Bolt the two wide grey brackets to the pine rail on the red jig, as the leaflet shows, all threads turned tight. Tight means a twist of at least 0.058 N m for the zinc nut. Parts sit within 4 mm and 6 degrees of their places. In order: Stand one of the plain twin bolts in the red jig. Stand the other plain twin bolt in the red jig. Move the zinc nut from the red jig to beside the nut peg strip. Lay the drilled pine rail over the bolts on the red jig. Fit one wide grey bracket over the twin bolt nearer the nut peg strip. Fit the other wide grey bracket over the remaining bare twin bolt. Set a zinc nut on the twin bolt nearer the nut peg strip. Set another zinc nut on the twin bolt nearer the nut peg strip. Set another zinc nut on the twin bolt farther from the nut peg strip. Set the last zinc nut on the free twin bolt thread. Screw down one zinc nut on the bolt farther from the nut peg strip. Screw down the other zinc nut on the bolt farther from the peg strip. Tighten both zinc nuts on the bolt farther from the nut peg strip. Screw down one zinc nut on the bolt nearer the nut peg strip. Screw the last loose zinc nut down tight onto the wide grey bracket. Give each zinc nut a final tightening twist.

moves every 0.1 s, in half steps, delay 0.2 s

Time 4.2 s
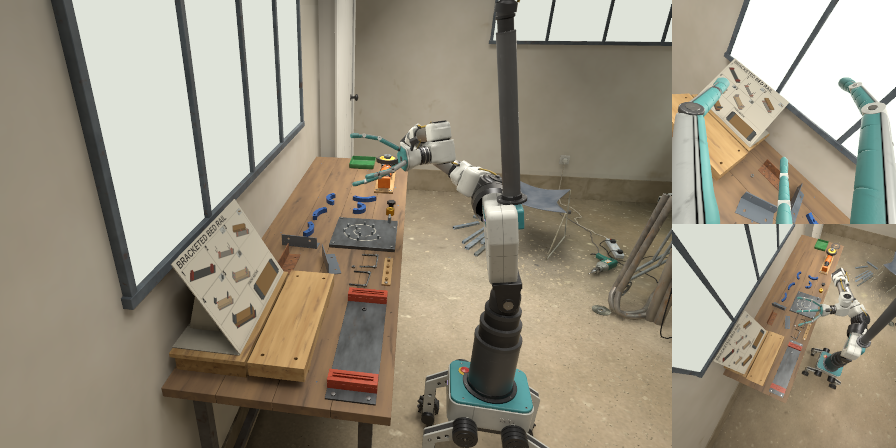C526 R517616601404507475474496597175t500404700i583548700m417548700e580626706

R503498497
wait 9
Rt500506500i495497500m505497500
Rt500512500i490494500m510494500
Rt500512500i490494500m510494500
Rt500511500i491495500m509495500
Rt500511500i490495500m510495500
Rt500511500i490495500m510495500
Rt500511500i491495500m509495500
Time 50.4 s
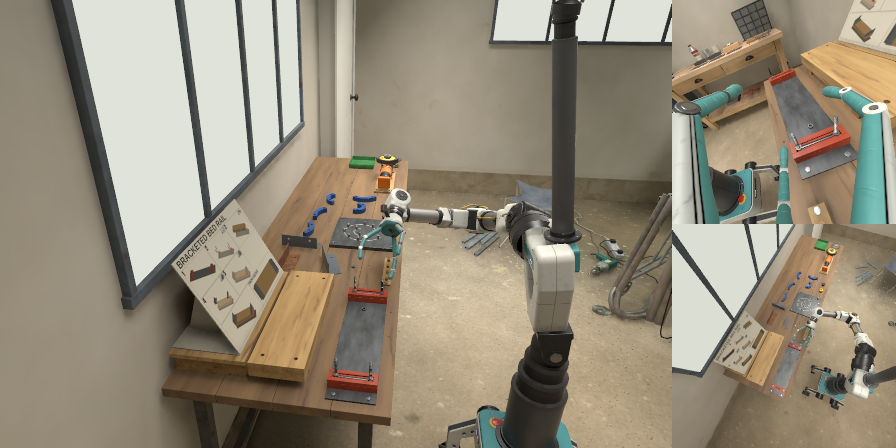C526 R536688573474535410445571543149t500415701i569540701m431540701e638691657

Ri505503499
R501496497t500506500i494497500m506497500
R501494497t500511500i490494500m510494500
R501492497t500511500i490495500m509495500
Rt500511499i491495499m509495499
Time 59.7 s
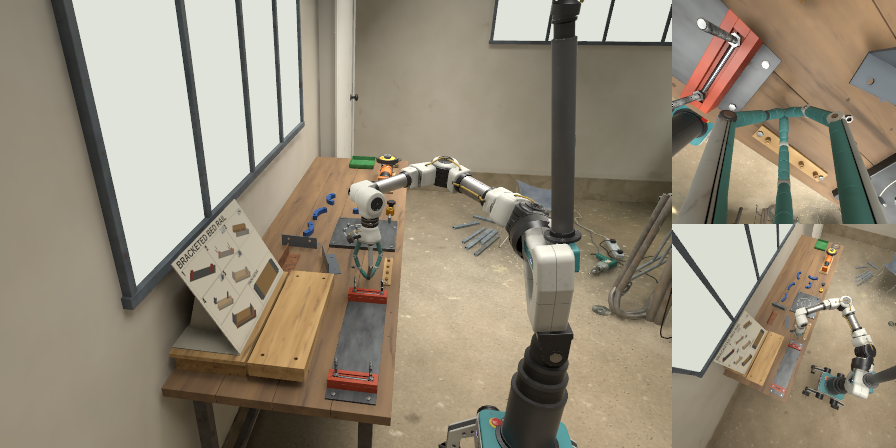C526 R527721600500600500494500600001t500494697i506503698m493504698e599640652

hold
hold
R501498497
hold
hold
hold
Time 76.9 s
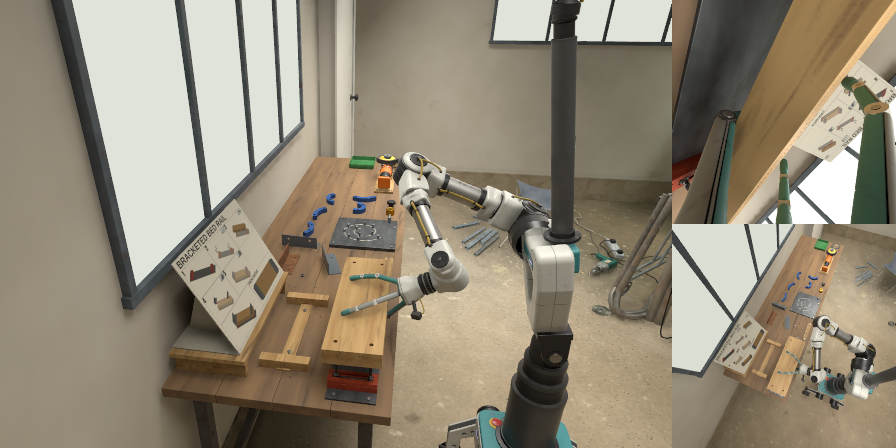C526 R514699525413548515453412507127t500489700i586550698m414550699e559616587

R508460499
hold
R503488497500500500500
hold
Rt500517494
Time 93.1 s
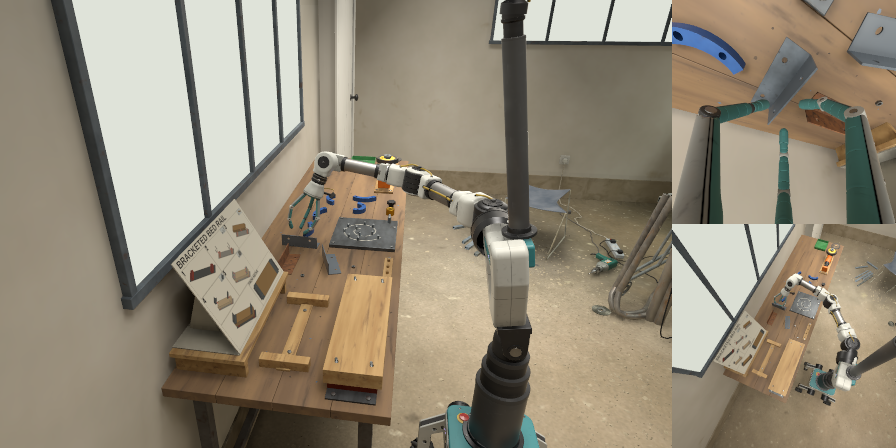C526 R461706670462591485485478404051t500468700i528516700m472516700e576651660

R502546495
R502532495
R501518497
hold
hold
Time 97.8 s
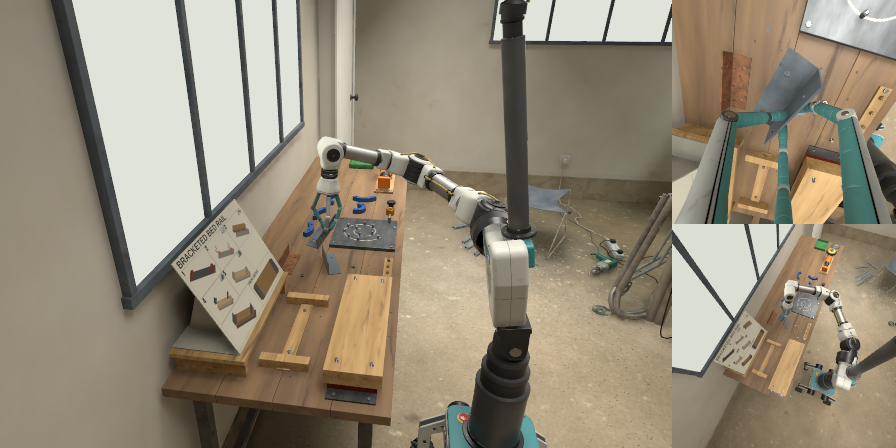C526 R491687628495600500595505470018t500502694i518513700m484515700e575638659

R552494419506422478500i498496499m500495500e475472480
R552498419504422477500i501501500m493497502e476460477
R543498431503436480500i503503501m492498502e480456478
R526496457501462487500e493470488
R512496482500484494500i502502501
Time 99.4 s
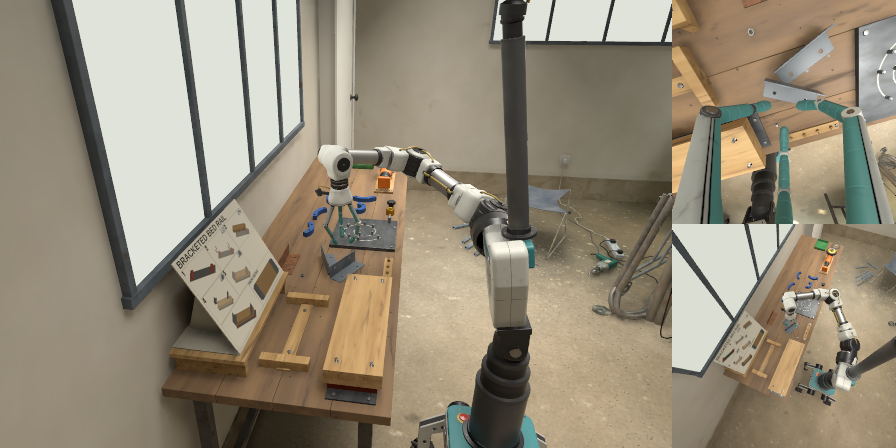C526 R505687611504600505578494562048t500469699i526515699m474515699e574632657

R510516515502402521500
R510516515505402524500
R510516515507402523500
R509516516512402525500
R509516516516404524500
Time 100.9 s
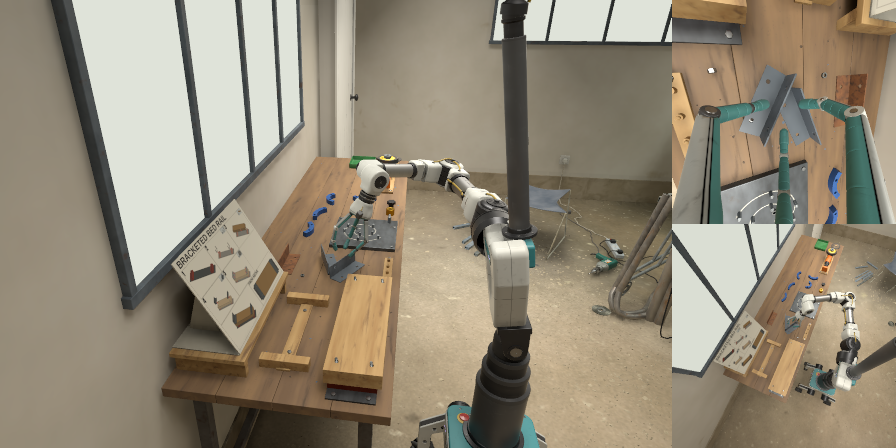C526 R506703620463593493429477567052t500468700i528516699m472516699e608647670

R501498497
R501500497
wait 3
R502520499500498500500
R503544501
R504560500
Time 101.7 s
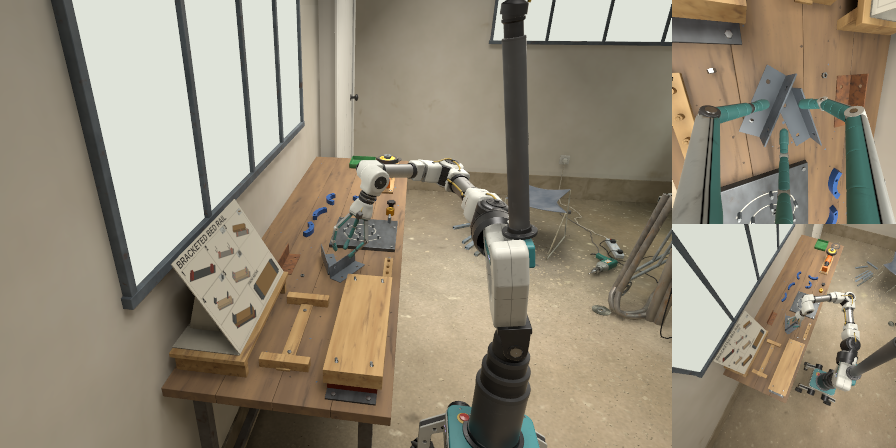C526 R506703620463593493430477567052t500468700i528516699m472516699e608647670

R504556500
R504544499
R502532499
R501518497
hold
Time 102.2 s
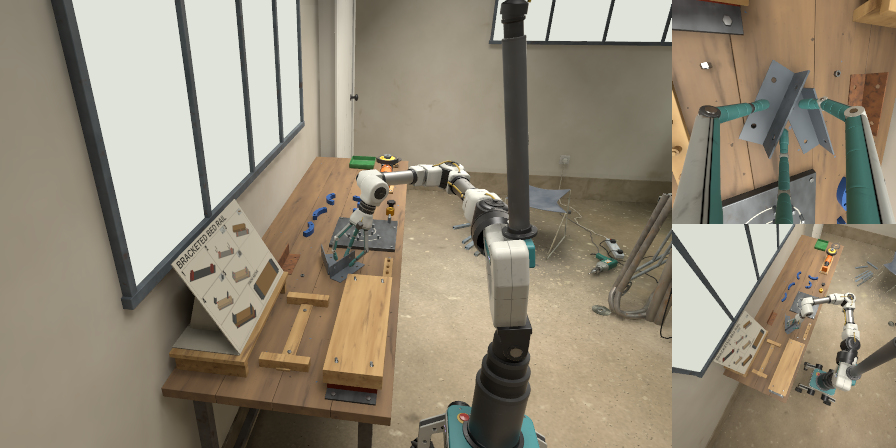C526 R506715621463593493429477567052t500468700i528516699m472516699e610650671

hold
hold
Rt500512500i489494500m510494500
Rt500516497
Rt500519495m509495500
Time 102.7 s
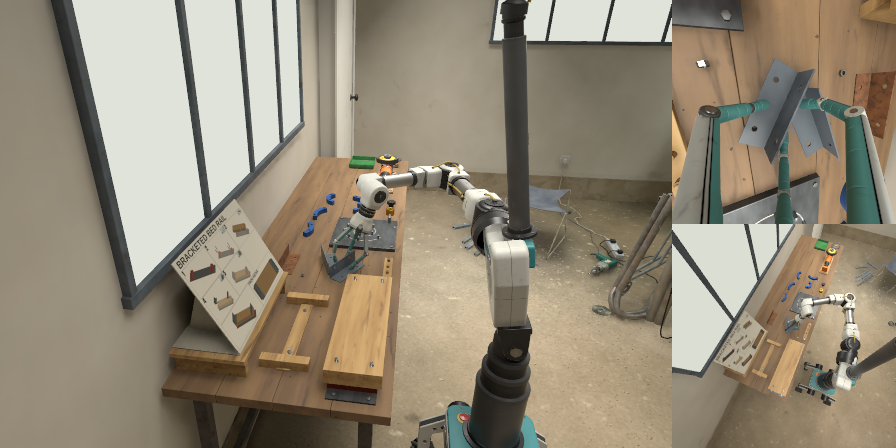C526 R506717621463593493429477567047t500470700i526515699m473515699e610650671

Rt500519494i496498500m504498500
Rt500515496i498499500
Rt500513497i499499500
Rt500512497
Rt500513496i500499500m501499500
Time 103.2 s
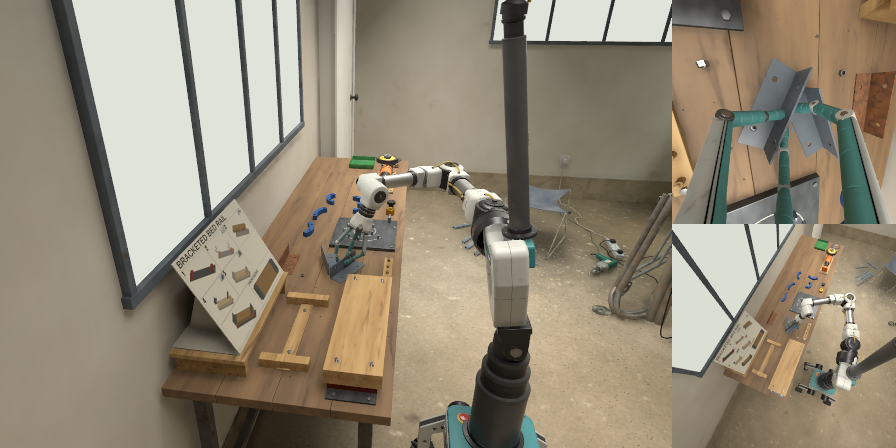C526 R506717621463593493429477567016t500498694i517511700m482511700e610650671

Ri501498500m501497500
Ri501495499m501493499
Ri501492499m502489499
Ri501489498m503486497
Ri500487498m503483496
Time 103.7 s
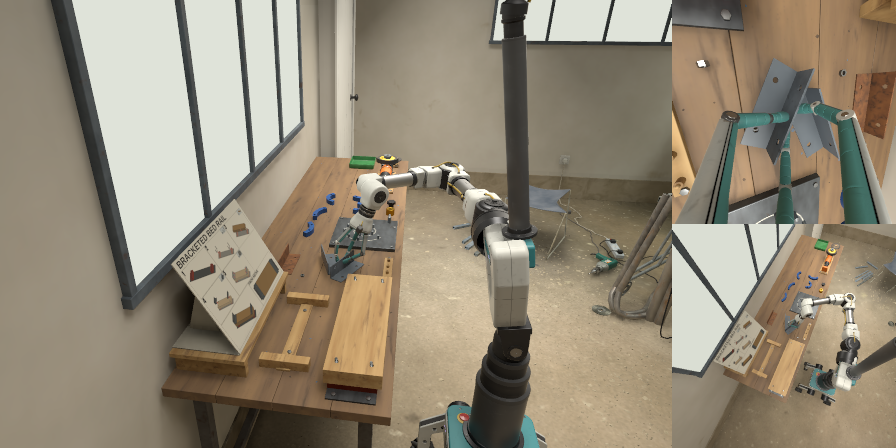C526 R506717621463593493429477567018t500502693i518512700m482513700e610650671

hold
hold
R501468497e503488501
R502438495
R505408485499506498500
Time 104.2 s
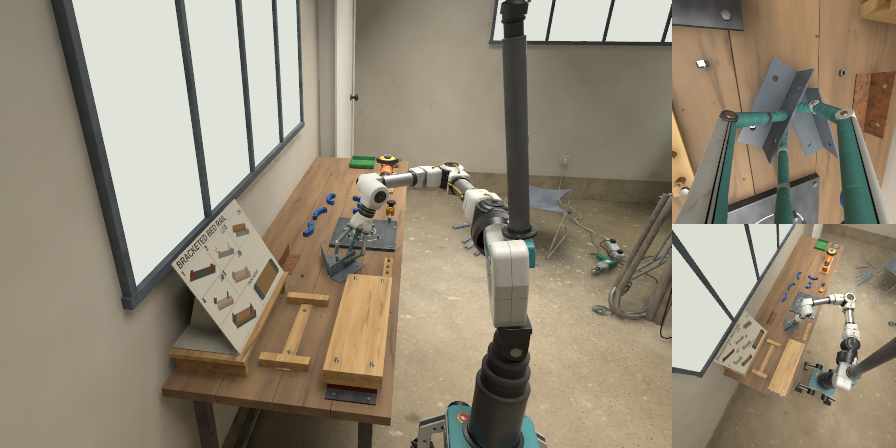C526 R506717621463593493429477567014t500499694i518510700m482509700e610650671

R514396471500516496500
R524408447500532494500
R532428429500546494500
R538450416500556494500
R540460411500560496500
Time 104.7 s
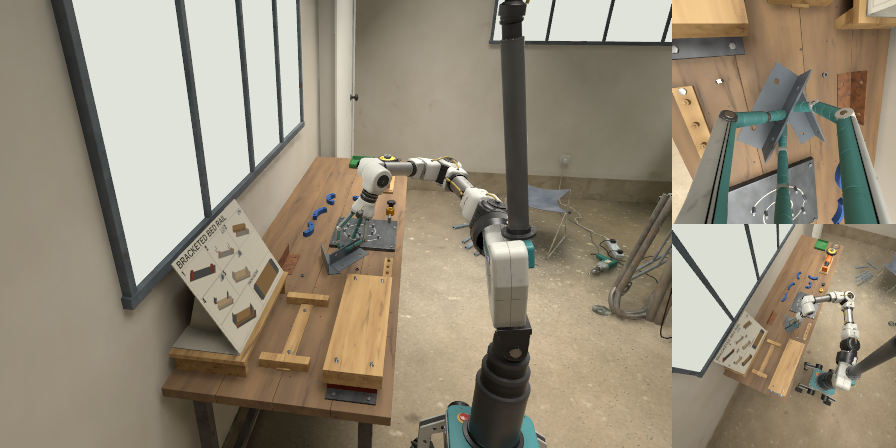C526 R509699615465594497437479575015t500498695i518509700m482508699e606645670

R541466408500562496500e415452471
R541468408501562497500
R541470408502562499500
R540472411503560501500
R538474412503560503500
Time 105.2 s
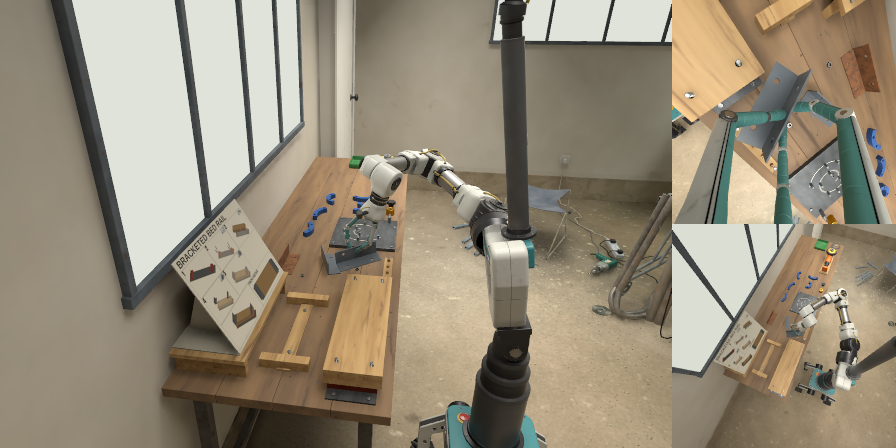C526 R519691596470595514480480596015t500498695i518509700m482508699e583633662

R538478416502556506500
R532490429502548506500
R526504447502536506500e457452451
R516508470e484462472
R509502486501510502500
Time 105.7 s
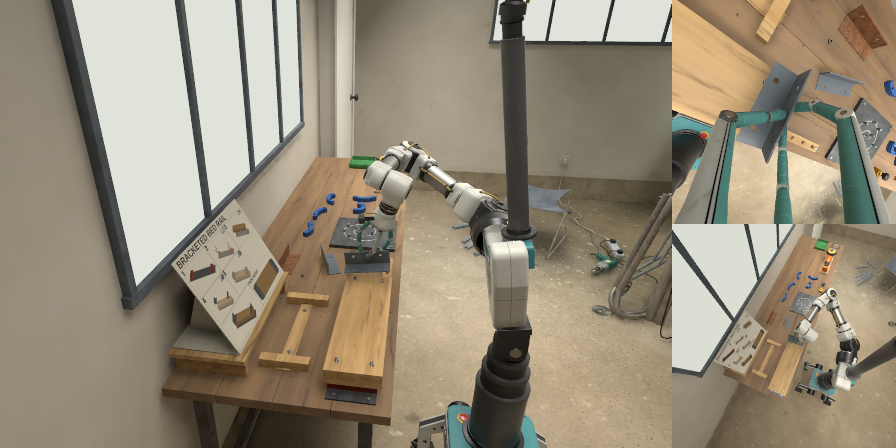C526 R526689580475593527518477596015t500498695i518509700m482507699e563622647

hold
hold
R501496497
R504498499498498501500
R506506500495494509500
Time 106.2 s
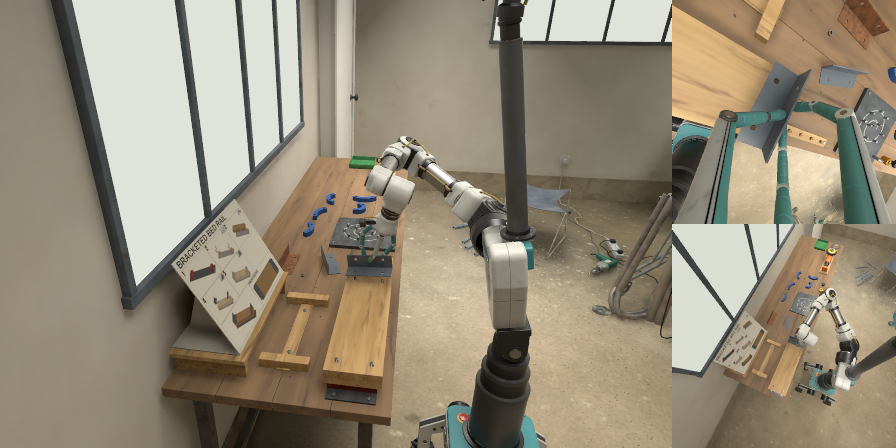C526 R527689579476593528523477595015t500497695i518509700m482507699e562619645

R512512504490490517500
R515516505487488520500
R513514506488488518500
R509508501492492512500
hold
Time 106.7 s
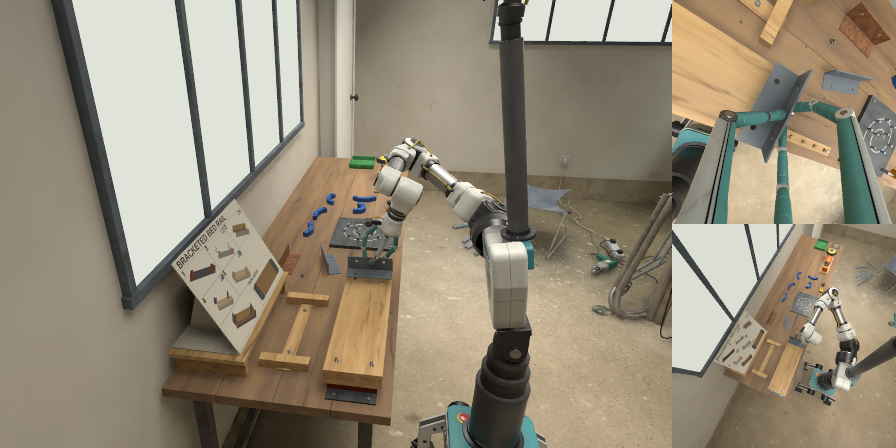C526 R528692580465592520518486597015t500497695i518509700m482508699e570623652

hold
hold
R501496497
hold
R501500497499500503500
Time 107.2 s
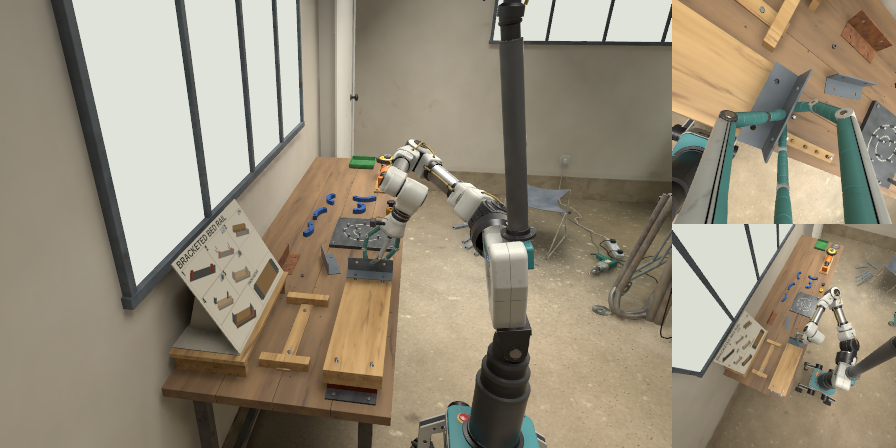C526 R528693580462591518517488598015t500497695i518509700m482508699e571624653

R503506497
R504508499
R504506499
R501504497
R501504497
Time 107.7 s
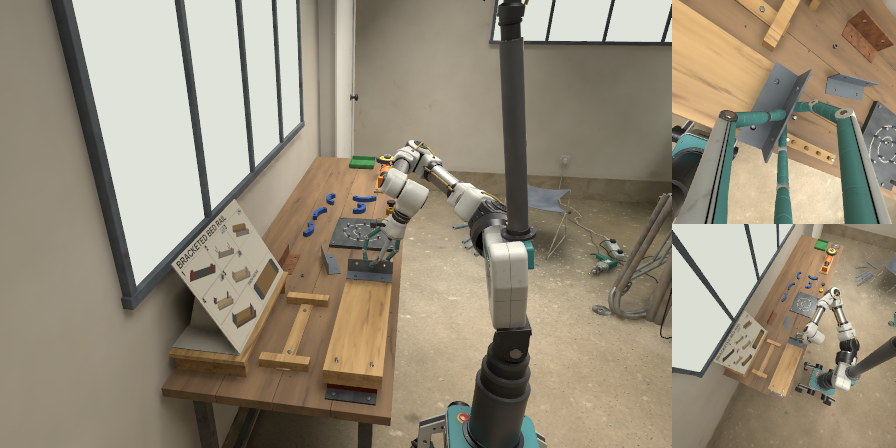C526 R528695580461591517517489598015t500497695i518509700m482508699e571625654

R501504497
R503502497
R503502497
hold
R503500497
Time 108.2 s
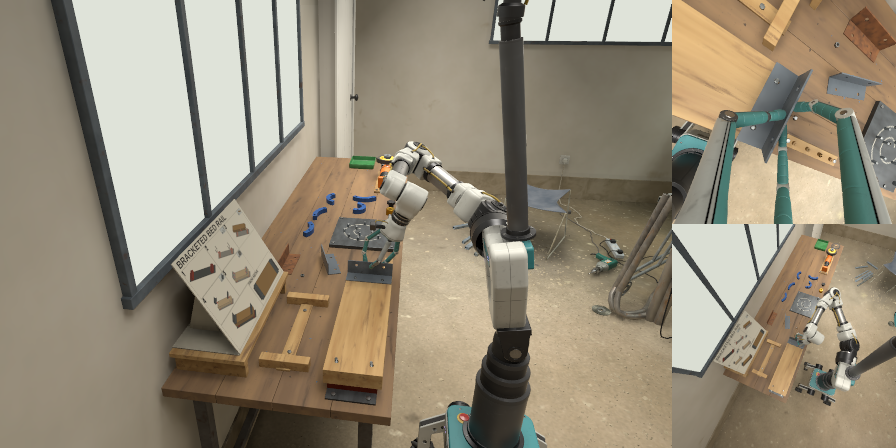C526 R528696580461591517517489598015t500497695i518509700m482508699e571626654

R503500497
R503500497
R501500497
R501500497
hold
R501496497
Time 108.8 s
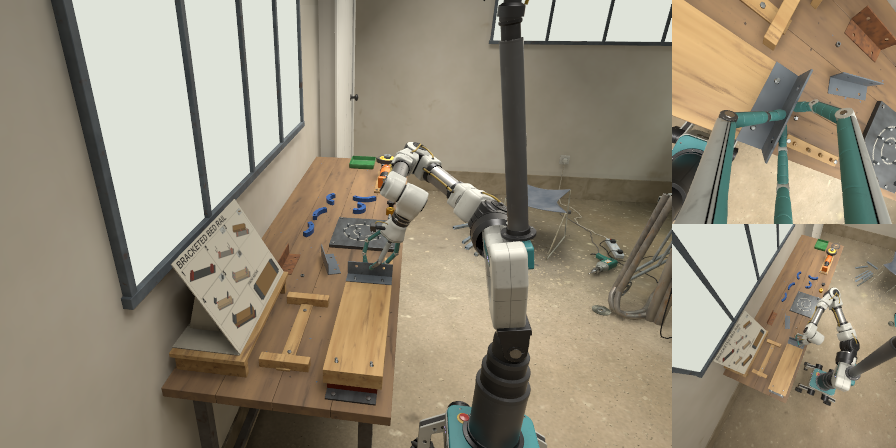C526 R528697580461591517517489598015t500497695i518509700m482507699e571626654

hold
hold
R503496497
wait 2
Rt500492499i511506500m489506500
Rt500494498m490506500
Rt500494497m490506499
R501500497t500489501i509507500m490508500
Rt500483505i504504500m495505500
Rt500485505i501502500m498503501
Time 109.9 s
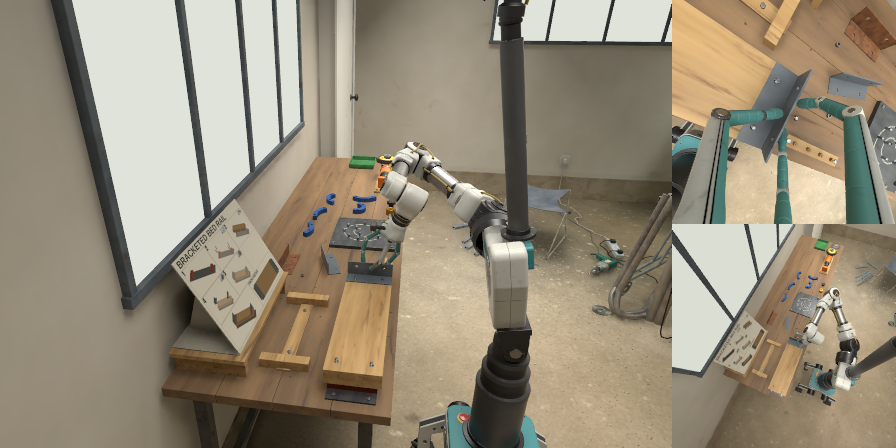C526 R528697580461591517517489598034t500492693i529514700m473513699e571626654

Rt500489504
hold
Rm501500500
hold
hold
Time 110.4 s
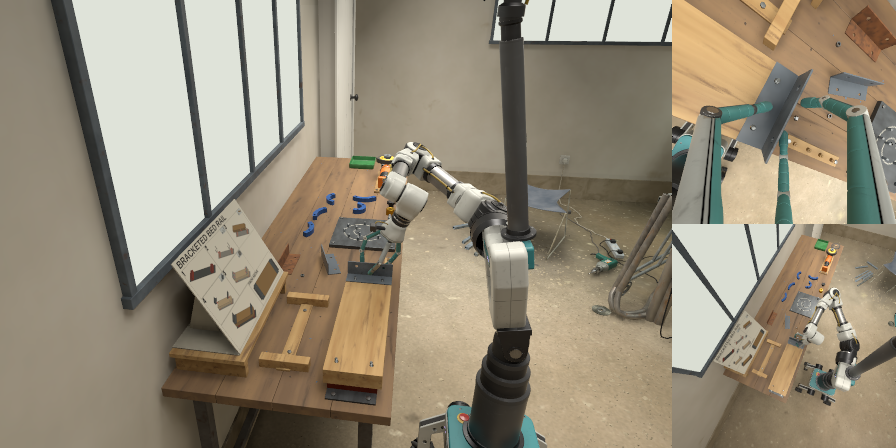C526 R528697580461591517517489598054t500472699i531517700m469518699e571626654

R501466497t500496501i497499500m503499500
R501434497501498502500
R500400500503496501500t500497500
R497392508504488500500
R480416530514468499500e551488525
R464452555525444499500
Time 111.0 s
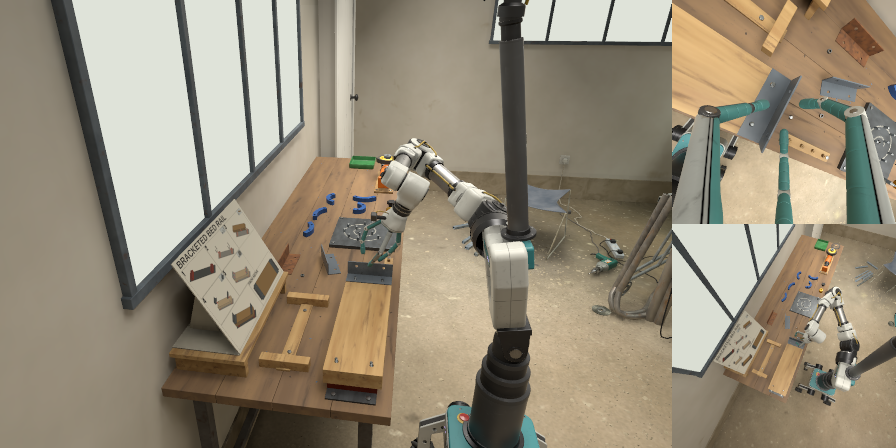C526 R527684580460590517514488598052t500468699i529517700m471517700e574622654

R451488571532428500500
R447508577537422500500
R445518578542422498500
R444520576547424494500
R445522574552426490500
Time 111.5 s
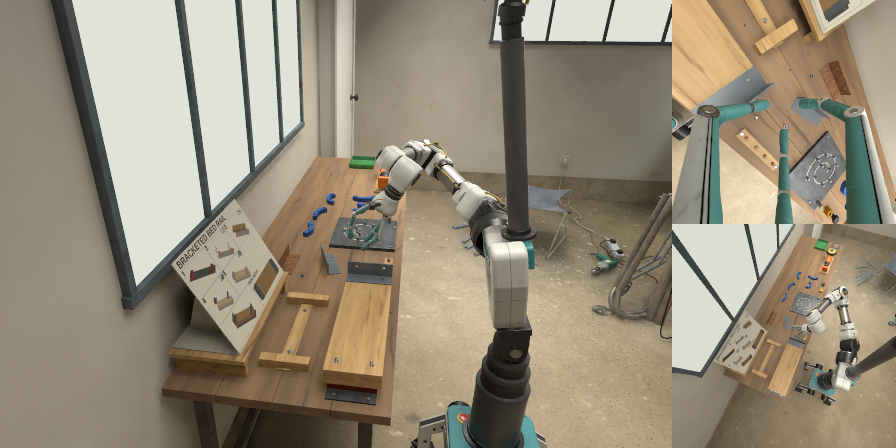C526 R517679595453587515467467588052t500468699i529517700m471517700e587629663

R443522572557430486500e522516511
R444522570562432482500
R445518567564436477500
R445520563567438469500
R447522562568442464500
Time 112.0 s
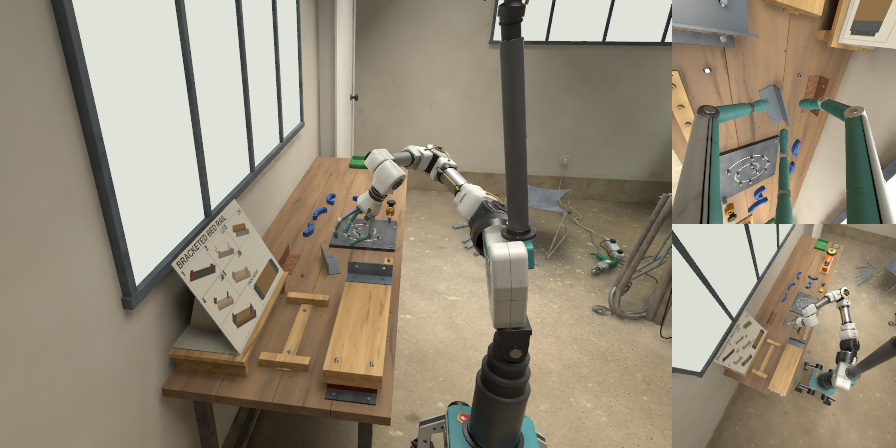C526 R504684612452584526426446539052t500468699i529517700m471517700e589632664

R448530559568446460500
R449538557565450459500
R454554551560456461500e447494474
R461566543549464465500
R475572529533474476500
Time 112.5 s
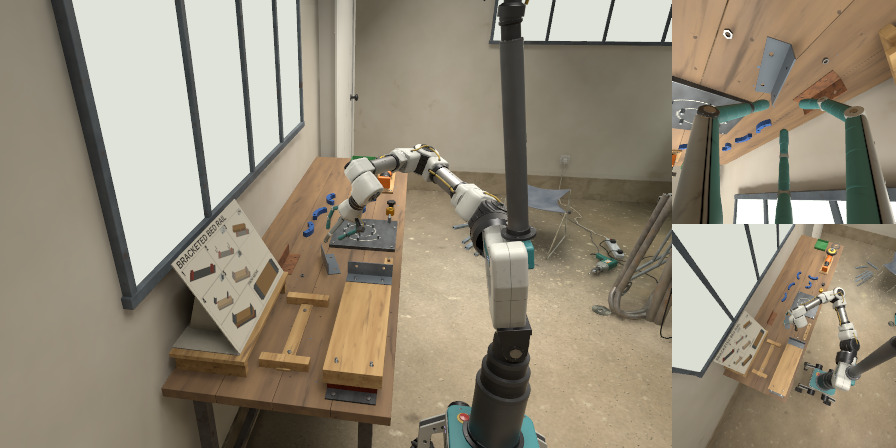C526 R494691625460579547408463486052t500468699i529517700m471517700e580630660

R487566516520486486500
R496542506509494494500
R500518500
hold
R503498497500500500500
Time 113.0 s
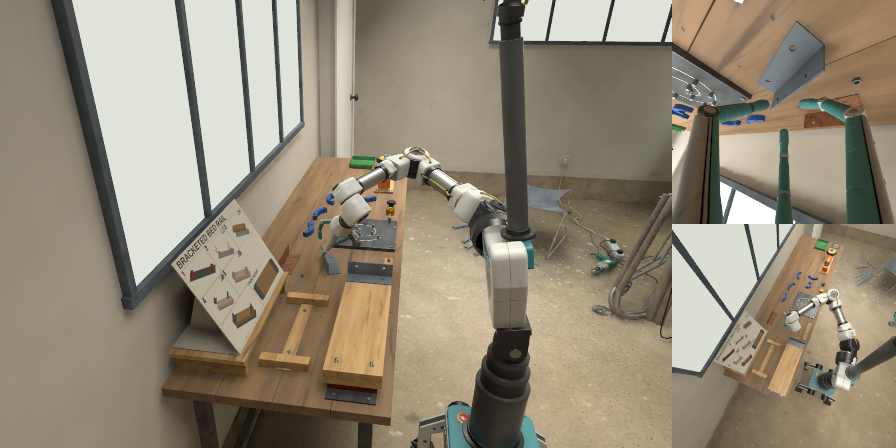C526 R489704632464574557408481466052t500468699i529517700m471517700e572632656

R501498497
R501502497
R502520499
R502544499
R503558501499500498500
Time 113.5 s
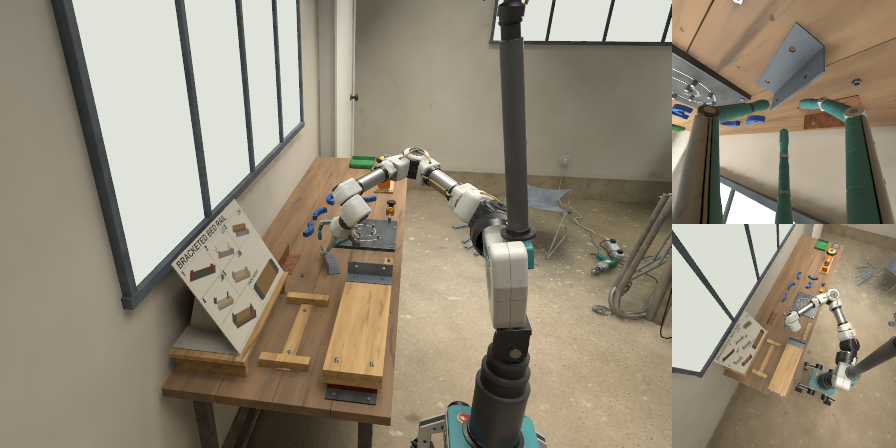C526 R489705632464574557408481466052t500468699i529517700m471517700e572632656

R503560501
R502546499
R503534497
R503518497
hold
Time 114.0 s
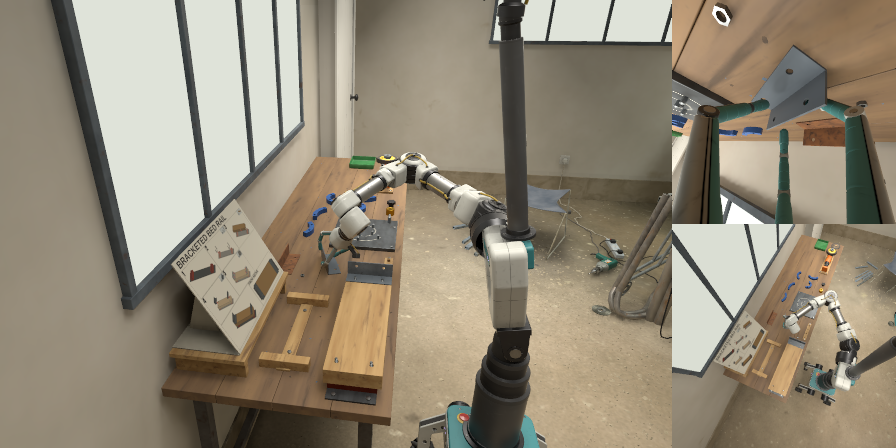C526 R489717632465575557408482466052t500468699i529517700m471517700e570637656

hold
hold
Rt500511500i489494500m511494500
Rt500513499
Rt500518496m510494500
Rt500518495i494496500m505496500
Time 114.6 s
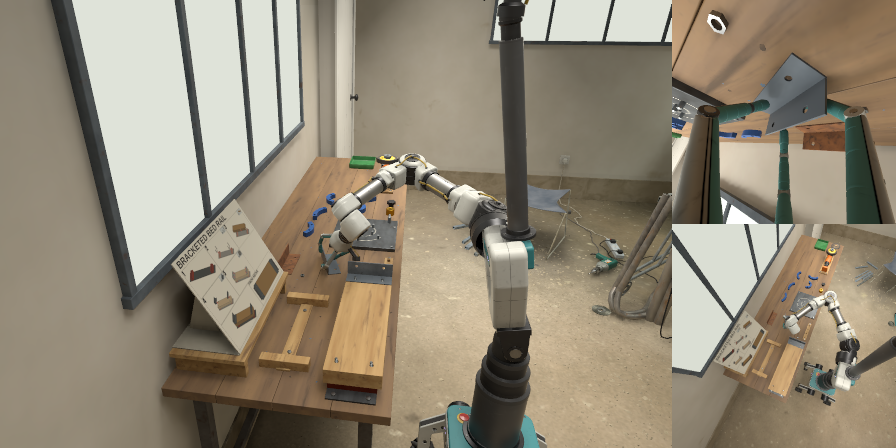C526 R489718632465575557408482466048t500470699i527516700m473516700e570638656

Rt500516495i494495499m505495499
Rt500513497i494494499m505495499
Rt500512497i496495498
Rt500512497i500497498m501497499
Rt500512496i503498498m499499499
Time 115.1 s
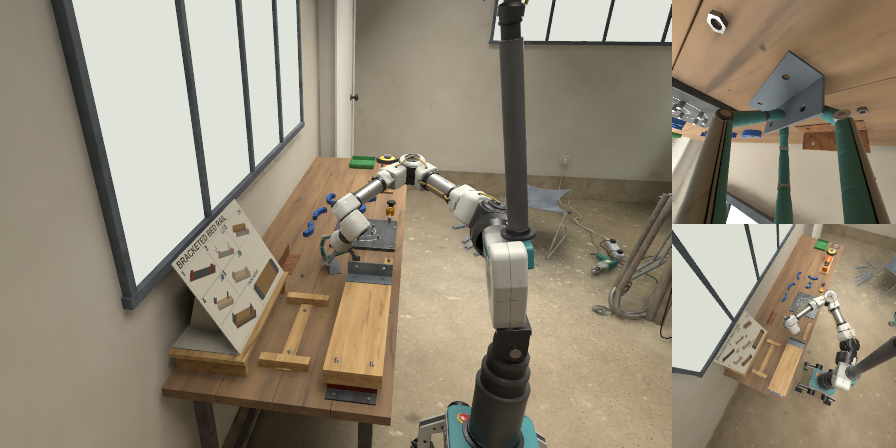C526 R489718632465575557408482466012t500496694i514509700m485509699e570638656

Ri506498498m496499499
Ri507497499m495498499
Ri507495501m493496500
hold
Rt500515494i493495501m505495501
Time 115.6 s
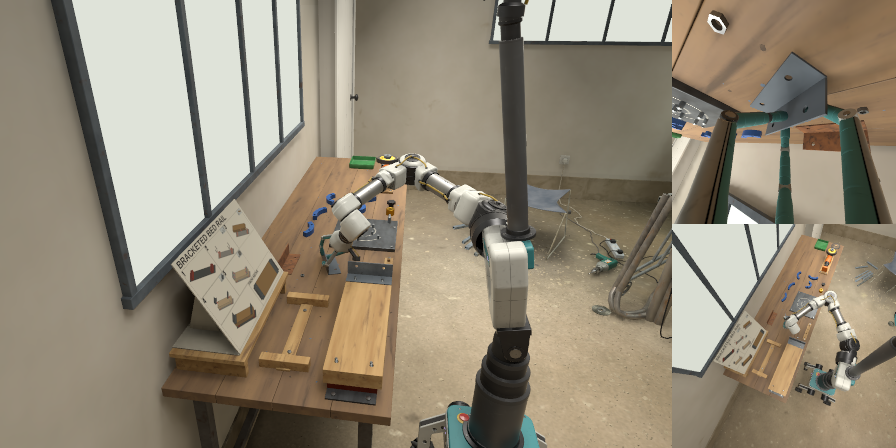C526 R490718632465575557408482466018t500501693i520512698m482512699e570638656

Rt500517492i491496501m508494501
Rt500517491i490496501
Rt500517491i489491499m510488498
Rt500517490i488485495m511482494
Ri491482495m509479495
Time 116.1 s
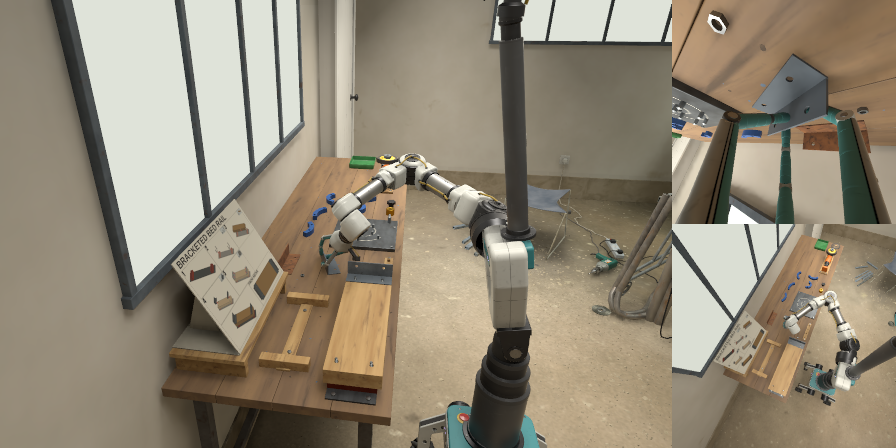C526 R490718632465575557408482466021t500506691i517515702m482515702e570638656

hold
hold
hold
hold
R501488497
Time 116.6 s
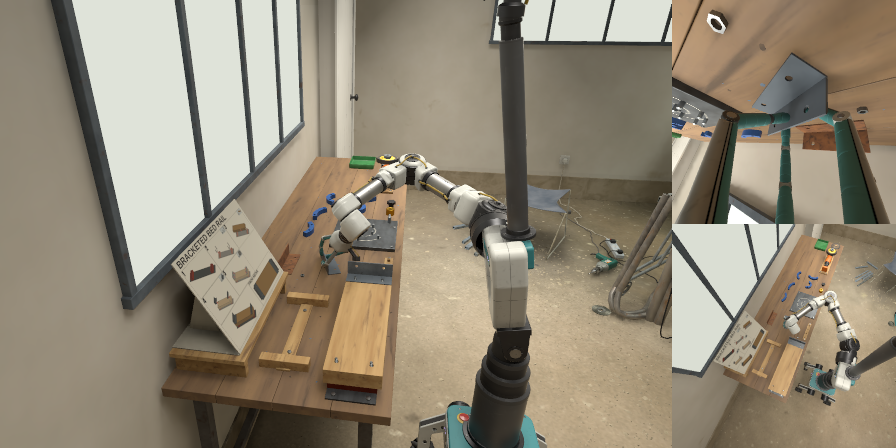C526 R489718632465574557408482466017t500504691i515512702m484513702e570638656

R501478497
R501466497
R501458497
R503458497
R501466497
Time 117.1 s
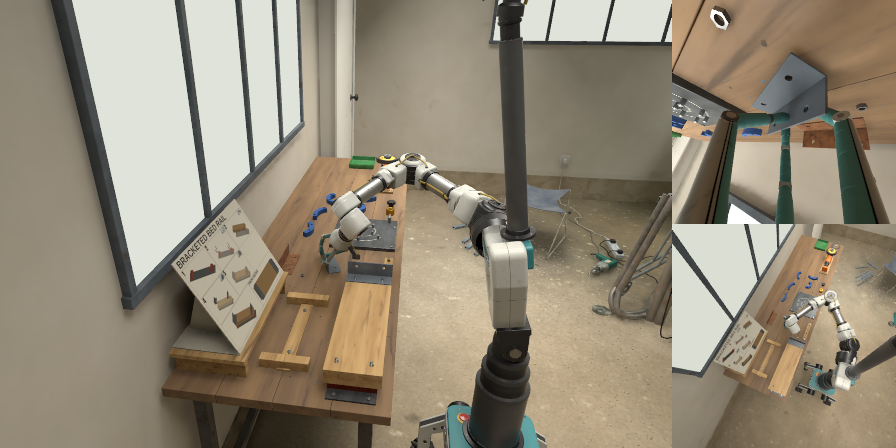C526 R489715632465575556408482466016t500504691i515512702m484513702e571636656

R501476497
hold
hold
hold
R503466492
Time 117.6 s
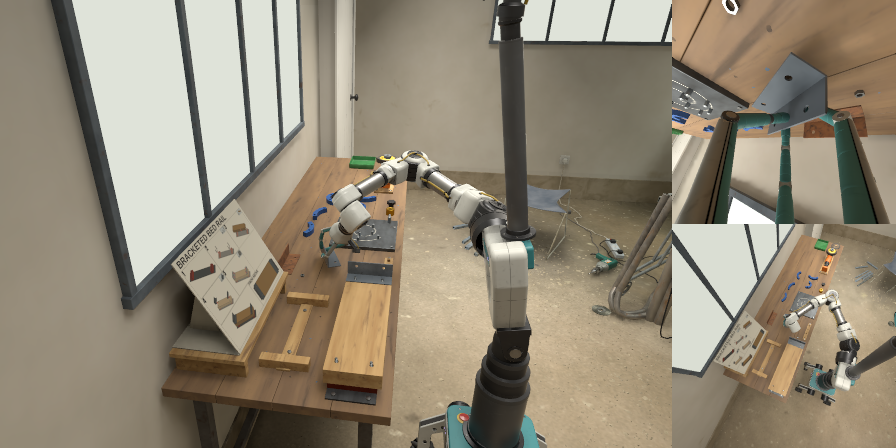C526 R489710632465575556408482466016t500504691i515512702m484513702e571635656

R504432488
R506400472499496498500
R508386456499492496500
R510388438499488496500e499446481
R511398420498484494500
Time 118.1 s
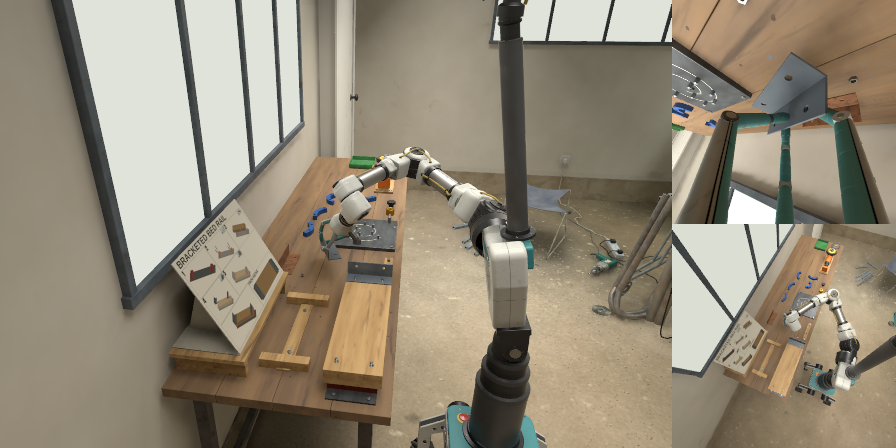C526 R490697629464575555408483464016t500504691i515512702m484513702e572629656

R514412406496480495500
R516424395496478495500
R516438390496478495500
R516448384496476495500e474448457
R517458381496476495500e475446454
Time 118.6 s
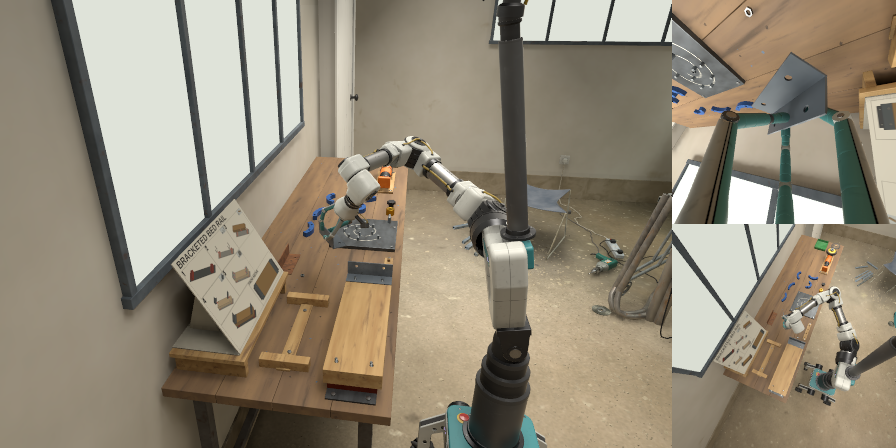C526 R492679609459578548414484452016t500504691i515512702m484513702e568619649

R519464380496476495500e475450454
R519470380496474495500e468466452
R516476379496474495500e464476452
R516478379497474497500e462478448
R518480379497474499500e461482446
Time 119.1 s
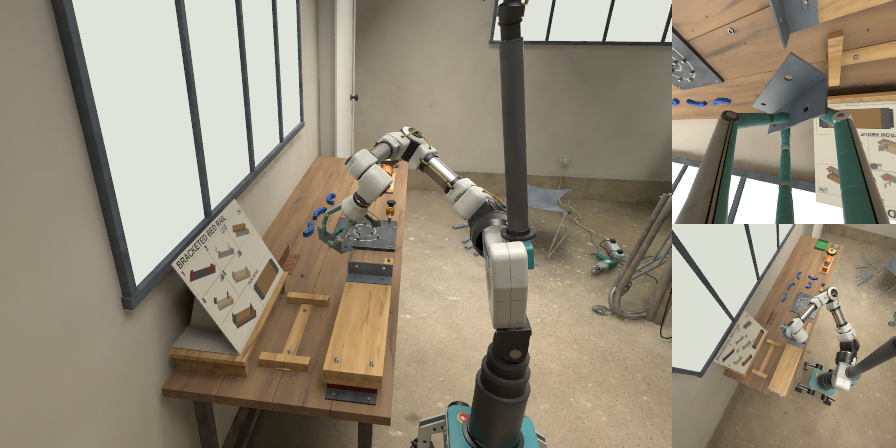C526 R495672585455580538423486438016t500504691i515512702m484513702e563609639

R518482379497474499500e463482446
R520486378496472500500e464486441
R518490379496474500500e467482438
R518492377498474501500
R518496377498474501500
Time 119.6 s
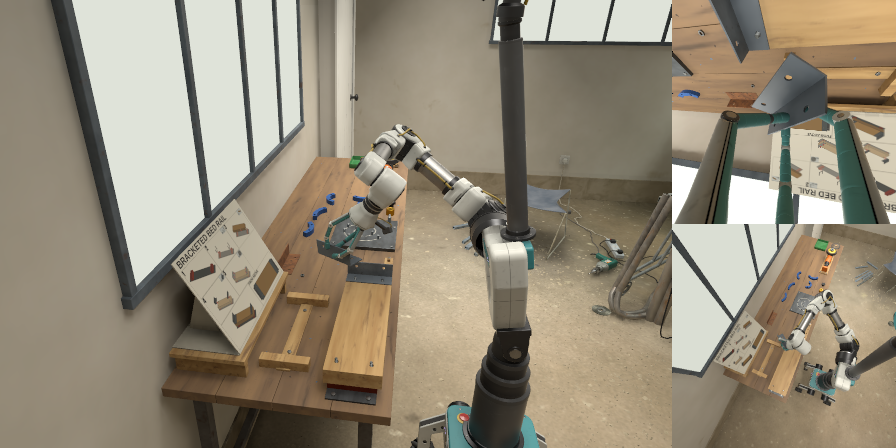C526 R498670555449582526438485423016t500504691i515512702m484513702e552603623

R518498377499472503500
R518502379499472503500
R519504380499472503500
R520508378500474504500
R518512379500474504500
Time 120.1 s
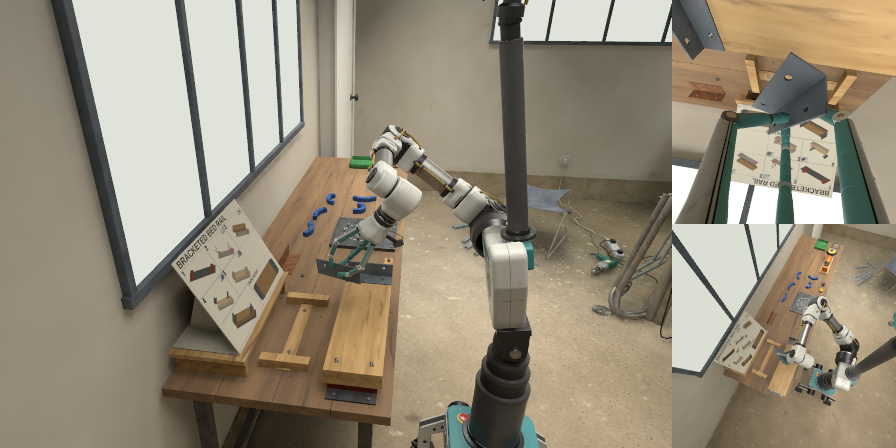C526 R501670531444581515453484413016t500504691i515512702m484513702e546601609

R518514379499474507500
R519516380499474507500e481502419
R517520381500474506500e484502416
R517524381500474506500
R517528381501474508500
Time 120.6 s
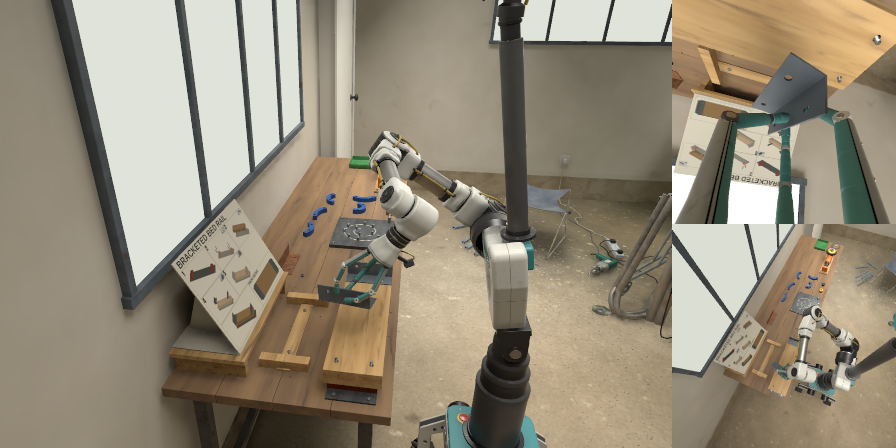C526 R505674501438579503473482405016t500504691i515512702m484513702e539600585

R519536385501474508500
R517544392501476508500
R516554401501478508500
R512556426500484506500
R510554451500490504500
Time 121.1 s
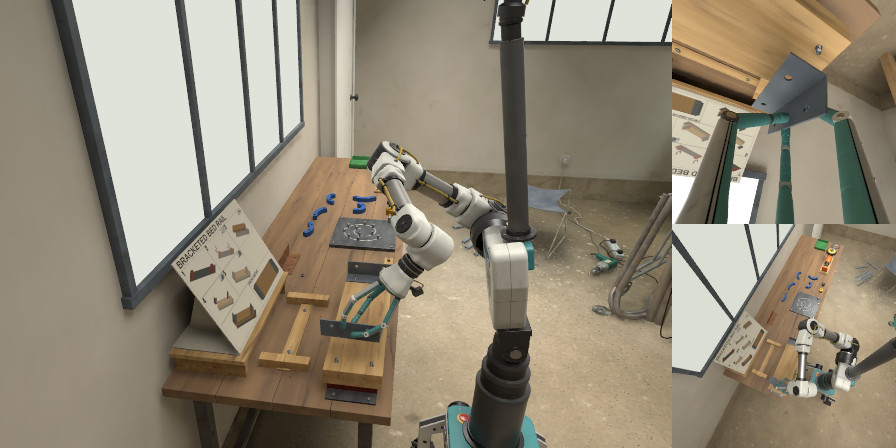C526 R507681478435576493490482402016t500504691i515512702m484513702e537603569

R506536476
hold
hold
hold
hold
